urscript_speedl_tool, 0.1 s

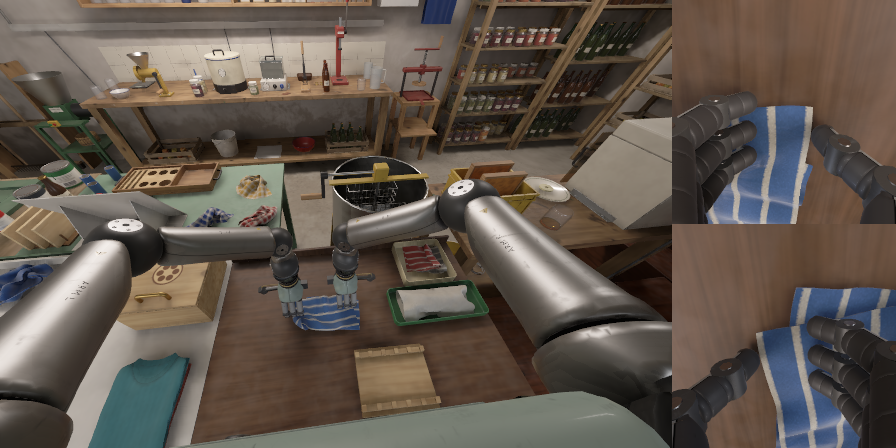R 31 756 362, 1 100 -3, 12 -3 -99, 35, tips 0 -27 145, 23 25 146, 0 25 147, -23 25 147. L -142 756 334, 0 100 -5, -10 4 99, 40, tips 0 30 145, 23 -28 147, 0 -28 147, -23 -28 147. Base. Camera 778, 0 73 69, 100 0 0

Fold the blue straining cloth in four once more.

speedl(in_tool([-0.001, 0.000, 0.009, 0.00, 0.00, 0.00]), a=5) # right
rq_move(184) # right
set_thumb([0.000, 0.000, 0.000]) # right
set_index([0.000, 0.000, 0.000]) # right
set_middle([0.000, 0.000, 0.000]) # right
set_ring([0.000, 0.000, 0.000]) # right
speedl(in_tool([0.000, 0.000, 0.010, 0.00, 0.00, 0.00]), a=5) # left
rq_move(174) # left
set_thumb([0.000, 0.000, 0.000]) # left
set_index([0.000, 0.000, 0.000]) # left
set_middle([0.000, 0.000, 0.000]) # left
set_ring([0.000, 0.000, 0.000]) # left
set_base([0.000, 0.000, 0.00])
